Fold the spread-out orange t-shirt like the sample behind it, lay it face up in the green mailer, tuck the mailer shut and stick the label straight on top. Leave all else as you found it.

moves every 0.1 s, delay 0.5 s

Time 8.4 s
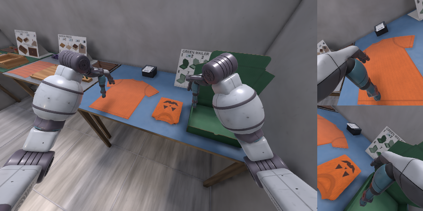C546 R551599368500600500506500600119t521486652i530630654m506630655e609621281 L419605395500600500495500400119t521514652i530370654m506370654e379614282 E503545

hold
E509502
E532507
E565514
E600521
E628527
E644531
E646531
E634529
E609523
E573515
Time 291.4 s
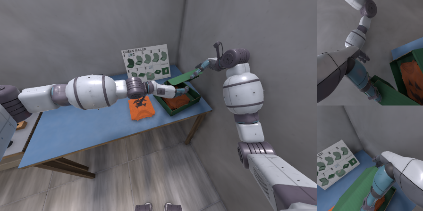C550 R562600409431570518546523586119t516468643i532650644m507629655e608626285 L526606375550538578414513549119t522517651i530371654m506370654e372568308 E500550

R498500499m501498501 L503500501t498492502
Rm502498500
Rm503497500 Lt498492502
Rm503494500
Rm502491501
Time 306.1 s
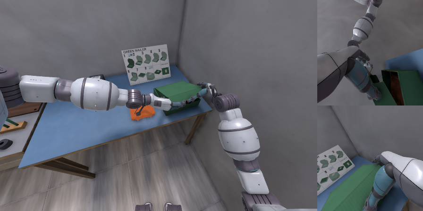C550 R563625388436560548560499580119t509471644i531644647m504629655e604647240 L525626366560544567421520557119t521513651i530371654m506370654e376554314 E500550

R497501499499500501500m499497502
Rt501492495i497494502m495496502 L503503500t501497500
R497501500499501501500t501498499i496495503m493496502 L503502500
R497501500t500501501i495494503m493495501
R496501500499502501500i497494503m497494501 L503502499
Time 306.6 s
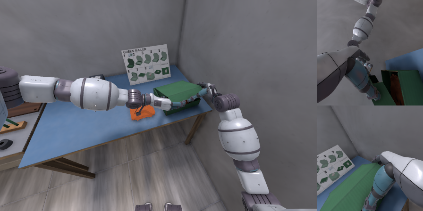C550 R563625388436559548560500580119t510473645i533645647m510630654e604648240 L525626366560544567420520557119t521512651i530371654m506370654e376554314 E500550

R496502500499502500500i499495503m502494500
R496502500499502500500t500498499i503499501m508495500 L502502499
R496502499500502500500t500496498i506502499m508496499 L502502500500502499500
R496503499501502499500t500494496i508505497m508495499 Lt498496501
R496503499t500495497i506507497m507494500 L503502500
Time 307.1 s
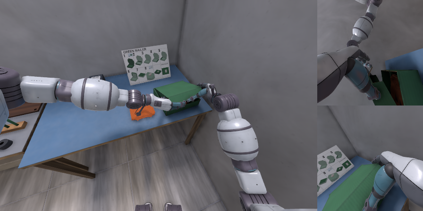C550 R563625388436559549562502578119t510469643i529642648m500631655e602648240 L525627366560544567421521557119t523512651i530371654m506370654e376554314 E500550

R496503500501501499500t500498498i502506497m506491501
R496503500502502499500i496500500m503489502 L502503500
R496503500502502498500t499503501i495496502m499489503 L502503500
R496502499502502498500t499504502i496496502m495490503 L502503500
R496502500502502498500i497497502m493491503 L502502500
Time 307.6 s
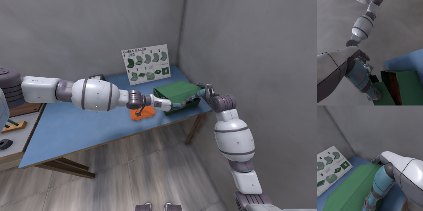C550 R562626388439560552566501575119t511467642i536645647m507633653e598650240 L525627366560544566421521558119t522513651i530371654m506370654e376555315 E500550

R496503500501502498500m493490502 L502502500
R496503500501503498500i499499501m496489502 L502502500t501496501
R496504500501503499500m501489501 L502502500
R496504500501503499500m507501499 L502502500
R496504500501503499500m508502498 L502502500
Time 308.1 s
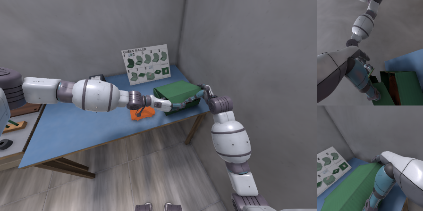C550 R562628388443560556569498573119t509469642i532645647m506631655e594652238 L525628366560544566421521558119t521513651i530371654m506370654e376555315 E500550

R496503500501503499500m508503497 L502502500
R497503500501503499500m508499498
R497503500502503498500m508495500 L502502500
R497503501502503498500i497498501m506490502 L502502500499502500500
R496503501501503499500 L502503500
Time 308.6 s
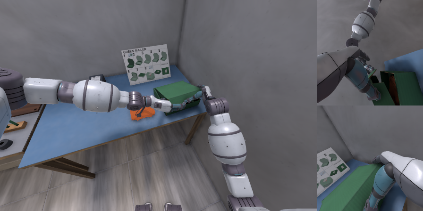C550 R561629389447561560572495569119t508470643i532645647m503632654e590653237 L525629365560544566421521558119t522513651i530371654m506370654e377556315 E500550

R497502501501503499500
R496503500501503499500 L502503499t499495501
R496503500502503499500 L502502499500501499500
R495502501502503499500 L502502499
R496503501501504499500 Lt499495501
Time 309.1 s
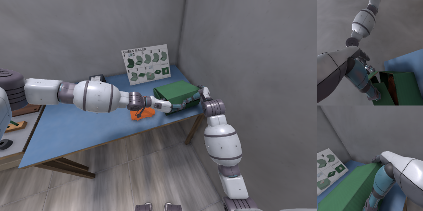C550 R561630389451561562575493566119t508470643i533646647m509633653e585655236 L525630365561545566421521558119t522513651i530371654m506370654e377555315 E500550

R496502501501504499500e491502499 L503501500
R496502501e498500499 Lt498495501
R496502501501503500500e504499499 L503502499
Re505499500
R497502500501502500500e504500500
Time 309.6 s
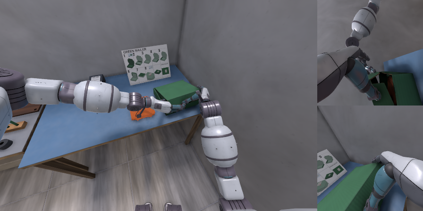C550 R560631389454561565577491563119t507470642i532645647m509632653e581656236 L525631365560545566421521558119t522513651i530371654m506370654e377556315 E500550

R497500501501502499500e499501500
Re495501499
L502500500
R497501500
hold
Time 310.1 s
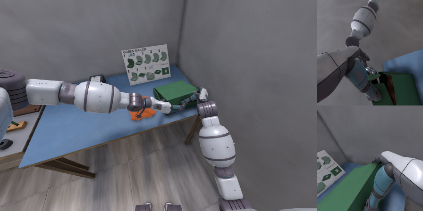C550 R560633389457561567580490560119t506471642i532645647m510631653e583656236 L525632365560545566421521558119t521514651i530371654m506370654e377557315 E500550

hold
hold
hold
hold
hold
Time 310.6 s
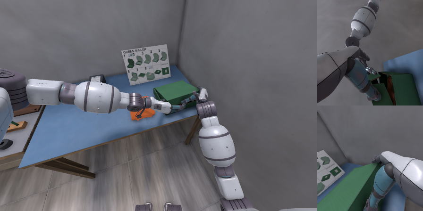C550 R560633390458561568580490559119t507471643i532645647m510631653e583656236 L525632365560545566421521558119t521514651i530371654m506370654e377557315 E500550

R497500500501501500500
hold
hold
Lt500494501
hold
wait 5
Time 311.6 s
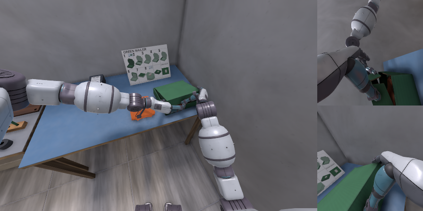C550 R560633389458561568580490559119t507471643i532645647m510631653e583656236 L525632365560545566421521558119t521514651i530371654m506370654e377557315 E500550

L503500499
hold
hold
hold
hold
hold
hold
hold
hold
Lt499494501
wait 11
R497500501501502500500 L503500499
L503501499
R497501500501502501500
L503502499
R497502500502502501500
L503502499
R497502501501502501500 L503502499
R497501501501503501500 L503502499
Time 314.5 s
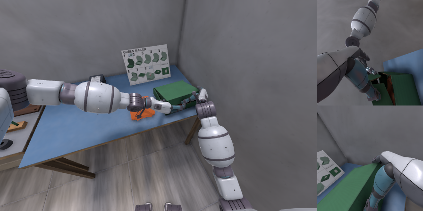C550 R560633390459561568581490558119t506471642i532645647m510631654e582656235 L525632365560545566421521558119t521514650i530371654m506370654e377558315 E500550

R497502500 L503502499499502499500t500495501
hold
R497501500501502501500e498501500 L503502500
R497501500e502500501
R497502500501503501500e500501500 L503502499t501495501
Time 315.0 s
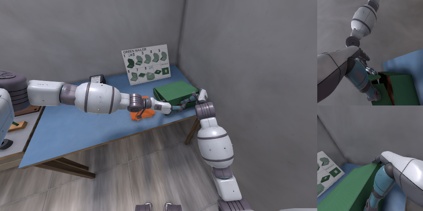C550 R560634390459559569582491556119t506471642i532645647m510630654e580656235 L525633365560545566421521558119t521514650i530371654m506370654e377558315 E500550

L503501499
R497501500i499499500m495500501e498500500 L502502499
R498501501500502501500i499500500m492500502e502499500
Ri498500500e502499501 L502501500
R498502501m494494503
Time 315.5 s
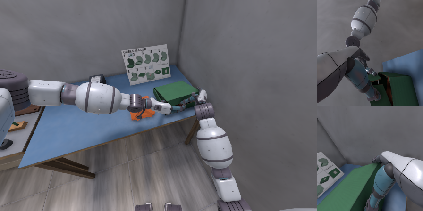C550 R559634389460558571583491555119t505471642i532645647m510630654e581656234 L526634364561545565422522558119t521514650i530371654m506370654e378558315 E500550

Ri498498501m498490502
R498501500i498499501m503488502
hold
hold
Ri501500500m505501498
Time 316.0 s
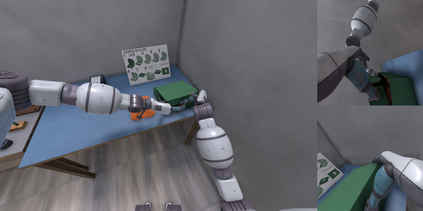C550 R559635390461558571584491554119t505471642i531645647m502634655e583656235 L526635364561545565422522558119t522513651i530371654m506370654e378558316 E500550

Ri501502499m507504497
Ri501504498m508506496 Lt498495501
Ri499505497m507502497
Ri497504497m503496499
Ri496502498m499488502
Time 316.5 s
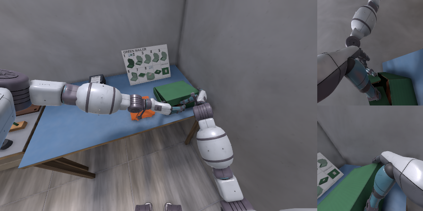C550 R559635390461558571584491554119t505470642i532645647m504629656e583656234 L526635364561545565422522558119t523513651i530371654m506370654e378558315 E500550

hold
Ri499496502m494494504
Rt499498499i499498501m492494504
Rt499505503
Ri500504497m496491503
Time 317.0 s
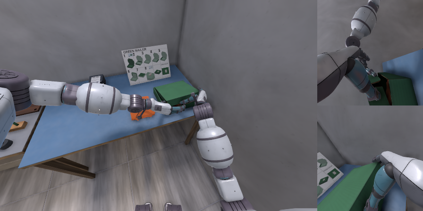C550 R559635390460558571584492554119t506471642i533649645m510637651e583656235 L526634364561545565422522558119t522513651i530371654m506370654e378558315 E500550

Ri501506497m501487502
Rm506486502
Rm508488501
Ri500499501m507491501 Lt497495501
hold
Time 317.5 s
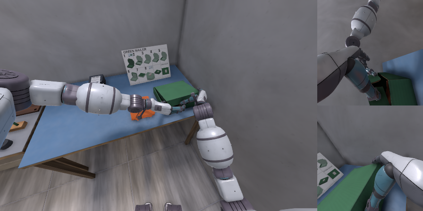C550 R559635390461558571584491554119t503473643i531644648m501635655e583656234 L526635364561545565422522558119t522513651i530371654m506370654e378558316 E500550

R499501501501501500500
Ri499497502m498501499
Ri497496502m495503497 Lt497495501
Ri496494503m494504496
Ri495493503
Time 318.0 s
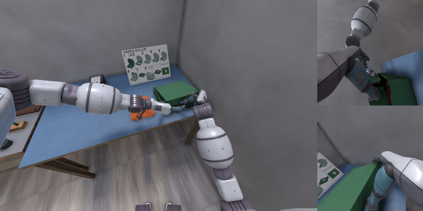C550 R559635390460558571584492554119t504474644i533647646m508629656e583656235 L526635364561545565422522558119t522513651i530371654m506370654e378558316 E500550

Ri496496502m500496500 Lt496495501
Ri497497501m505490503
hold
hold
Ri502501500m505495503
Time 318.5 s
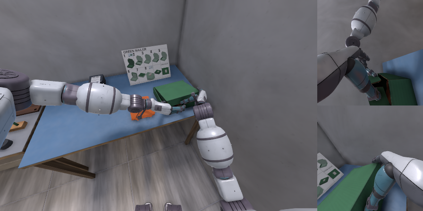C550 R559635390460558571584492554119t503473644i531644647m501636652e583656234 L526635364562545565422522558119t522513651i530371654m506370654e378558316 E500550

Ri503498501m506494503
R498501500i503496502m506493503
R499501500t500501500i500498501m501496501
R500501500501499500500t499500500i497501500m497500499
R502501500501497499500i496502499 L500499499
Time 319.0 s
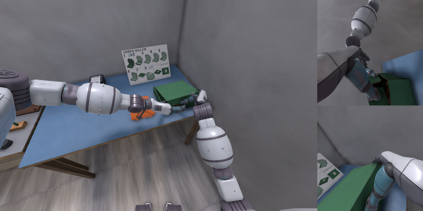C550 R559635390461558571584491553119t504474644i531644647m505632654e583656234 L526635364562545565422522558119t521513651i530371654m506370654e378558316 E500550

R506501500501496499500 L499500498
R509500499502494498500 L498500498
R511500499502492498500 L497500498
R511499499503490498500m501496500 L496499499
R511499499503490498500m501496500 L496500499t500497500
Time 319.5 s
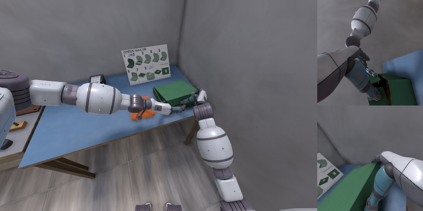C550 R560635390459557571583491554119t504474644i534646647m506634654e585655234 L526635364561545565422523558119t521513651i530371654m506370654e378558316 E500550

R509499499503490499500m501496500 L496500500
R507499500502491499500 L496500500t502502501
R506498501502492499500m500499500 L496499501t502505501
R505499501502493500500m500501500e529485500 L497499501t502505500
R505499500502494500500t508504504i500496502m500501501 L497498501
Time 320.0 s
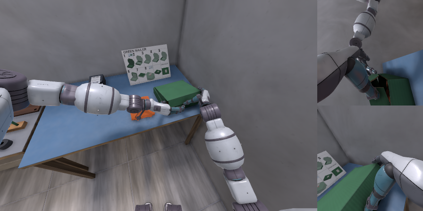C550 R564634389451557566574487566119t504474644i531644647m505633654e600650232 L524634363562545565422522559118t519509651i530371654m506370654e377557315 E500550

R504499500502494501500t512508506i499491504m500500501 L497497501
R503498501502494501500t513509506i499490505m501499501 L497495501
R503499501502494501500t509507504i499493503 L497494502
R503500500502494500500t506504502i500496502 L497494502
R502500500502495501500t504504502 L497494503
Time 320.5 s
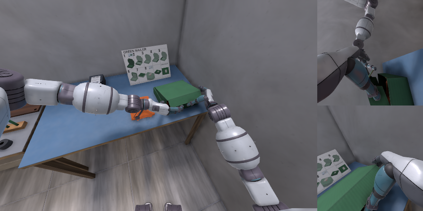C550 R566634389444555561565484574119t504474644i531644647m505631654e616643231 L523634364562545565422522559119t521514652i530371654m506370654e376555314 E500550

R502499500501497501500t503503501i500496501 L498495502
R500500500500498500500 L499496501
R500499500500498500500
Ri499498501
Rt500501501i499497502
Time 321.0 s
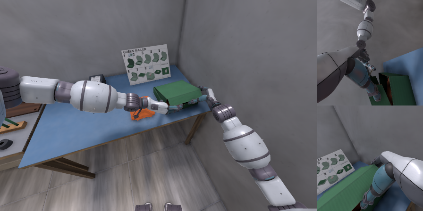C550 R567633389437553557557481580119t519484651i530633652m506631655e625637231 L521631364562545564422522559119t522514652i530371654m506370654e375552314 E500550

Ri499498501
hold
hold
Rt499499500i500500499
hold
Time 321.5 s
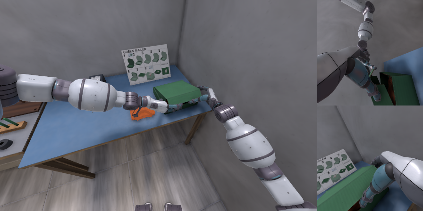C550 R567633389435552555554481582119t521485651i530631653m506631655e627635231 L520630365562545564422522559119t522514652i530371654m506370654e375551314 E500550

L500499501
R500500500500499501500i501504499
R501500500499497501500i501506498 L500498501
R503500500499496502500i501506498 L500498501
R504499500498495503500i500503499 L500496501
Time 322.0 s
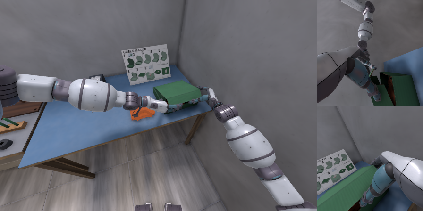C550 R567633389435552556555481582119t520485651i529628654m506631655e627635231 L520630365562545564422522559119t522514652i530371654m506370654e375551314 E500550

R504500499497495503500t501500500i500501500 L500496502
R504498500497497503500i500499500 L500496502
R502498500497498503500t501500501i500498501 L500496502
R500499499496499504500 L500496501
R500497500496500504500t501500500 L501496502
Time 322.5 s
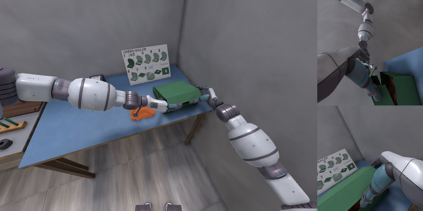C550 R568633389431551552551484584119t519485651i530632653m506631655e633630232 L520629365562545564422522559119t522514652i530371654m506370654e375550314 E500550

R499498499495502503500t501500500
R498497500496503503500 L502499501
R497498500496504502500 L502499501
R497498501496504502500 L502499501e504496503
R497498501496504502500 L502500501e503496503
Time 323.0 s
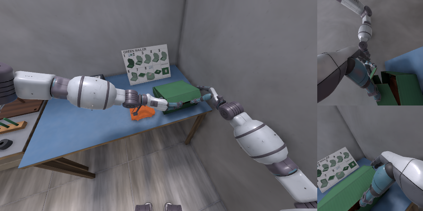C550 R568632388426550546549493587119t521486652i530630654m506631655e638625234 L521627366562545564422522559119t522514652i530371654m506370654e375549315 E500550

R497498501497504502500t500501501 Le503498502
R497500500497504501500 L502501501
R497497500498503501500
R496499499498502500500 L502500501
Lt499499500
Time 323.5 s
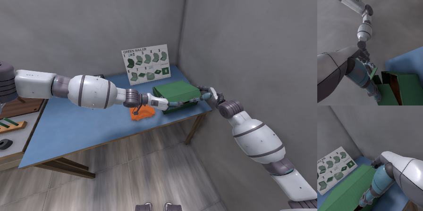C550 R568631388427550547554500584119t521486651i530630654m506631655e635628236 L522627367562545565422522559119t522514652i530371654m506370654e377548316 E500550

R497500499 L502500500
R497500499500500500500 L502500500t499497501
R496500499 L502500501t499497501
R496500499i500496501
Lt499497500
